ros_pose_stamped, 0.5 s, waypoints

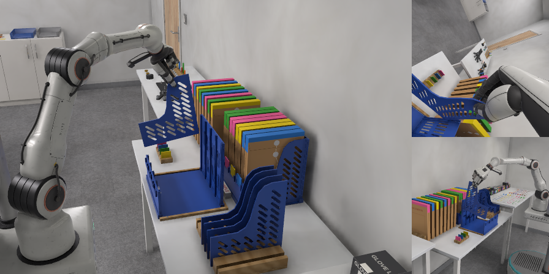R 567 591 459, 51 4 -86, 0 100 5, 0, tips 21 57 176, 33 77 178, 9 76 178, -14 61 79, -31 60 72. Base. Camera 229 -1006 958, 26 87 -42, 96 -29 0
pose: {position: {x: 0.5666, y: 0.5907, z: 0.4588}, orientation: {x: 0.007, y: 0.964, z: 0.025, w: 0.265}}
gripper: {position: 0.0000}
thumb: {thumb_x: 0.0208, thumb_y: 0.0565, thumb_z: 0.1764}
index: {index_x: 0.0332, index_y: 0.0767, index_z: 0.1778}
middle: {middle_x: 0.0087, middle_y: 0.0761, middle_z: 0.1776}
ring: {ring_x: -0.0142, ring_y: 0.0606, ring_z: 0.0790}
little: {little_x: -0.0311, little_y: 0.0597, little_z: 0.0718}
base: {forward: 0.0000, left: 0.0000, turn_left: 0.000}

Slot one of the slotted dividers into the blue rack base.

pose: {position: {x: 0.5701, y: 0.5868, z: 0.4536}, orientation: {x: -0.007, y: 0.964, z: 0.028, w: 0.264}}
thumb: {thumb_x: 0.0210, thumb_y: 0.0746, thumb_z: 0.1696}
index: {index_x: 0.0318, index_y: 0.0682, index_z: 0.1745}
middle: {middle_x: 0.0081, middle_y: 0.0664, middle_z: 0.1737}
ring: {ring_x: -0.0146, ring_y: 0.0608, ring_z: 0.0790}
little: {little_x: -0.0303, little_y: 0.0592, little_z: 0.0724}
base: {forward: 0.0000, left: -0.0001, turn_left: 0.000}
